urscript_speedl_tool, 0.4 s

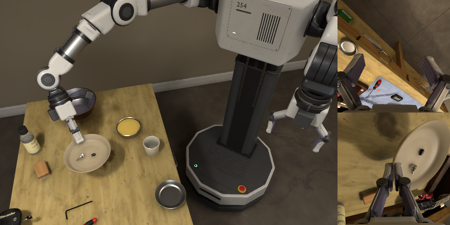R -310 738 583, 30 87 -40, 53 -50 -69, 2. L 293 532 415, 0 100 0, 85 0 -53, 96. Camera 850, -1 73 69, 100 1 0

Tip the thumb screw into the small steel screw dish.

speedl(in_tool([-0.003, 0.001, -0.005, 0.00, 0.00, 0.00]), a=5) # right
rq_move(255) # right
speedl(in_tool([0.000, 0.000, 0.000, 0.00, 0.00, 0.00]), a=5) # left
rq_move(0) # left
